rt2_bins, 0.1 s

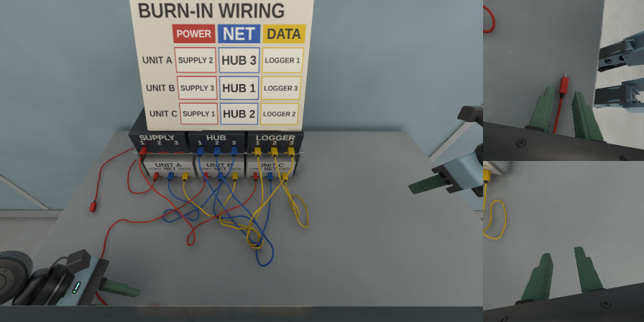R 410 -384 199, 29 10 -95, 34 -94 1, 30. L 224 229 48, -7 -70 -71, -99 -5 14, 25. Base. Head 0 48. Camera 163 0 549, 67 0 -74, 0 -100 0

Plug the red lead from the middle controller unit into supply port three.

0 128 128 128 128 128 128 185 128 126 125 128 128 128 197 128 128 128 128 128
